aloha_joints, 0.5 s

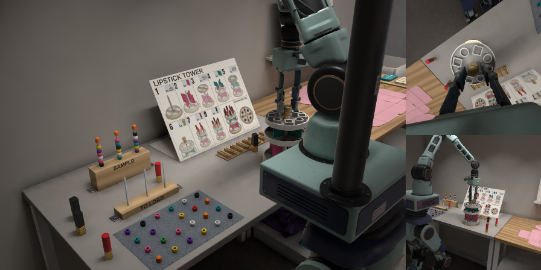R joints -8 29 -56 121 33 47 127, 344 -245 952, -1 1 -100, 25 97 1, 42. Torso joints 371. Base. Camera -368 711 1408, 69 -58 -43, -65 -76 -3
[-0.147, 0.513, -0.971, 2.107, 0.582, 0.829, 2.217, 0.30, 0.371, 0.000, 0.000, 0.000]

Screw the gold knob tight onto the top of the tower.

[0.005, 0.426, -0.757, 2.114, 0.409, 0.760, 1.476, 0.30, 0.371, 0.000, 0.000, 0.000]
